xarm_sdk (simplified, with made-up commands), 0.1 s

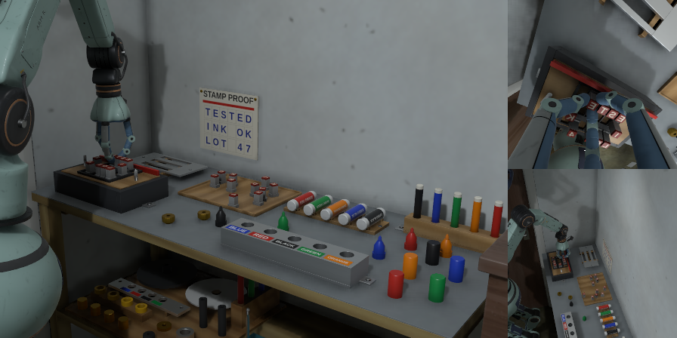R 354 266 84, 0 -3 -100, 18 -98 3, 13, tips 0 -13 146, 13 8 146, -14 8 146. Base. Camera -409 -1071 517, 65 70 -29, 74 -68 1
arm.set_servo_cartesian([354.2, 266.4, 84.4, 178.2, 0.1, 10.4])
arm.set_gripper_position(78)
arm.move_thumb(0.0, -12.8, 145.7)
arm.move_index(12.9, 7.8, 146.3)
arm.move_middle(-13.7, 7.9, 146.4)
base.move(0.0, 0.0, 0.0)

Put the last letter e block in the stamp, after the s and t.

arm.set_servo_cartesian([354.1, 266.4, 84.5, 178.2, 0.1, 10.4])
arm.set_gripper_position(0)
arm.move_thumb(0.0, -8.8, 143.7)
arm.move_index(4.9, 4.8, 142.3)
arm.move_middle(-5.7, 4.9, 142.4)
base.move(-0.1, 0.0, 0.0)
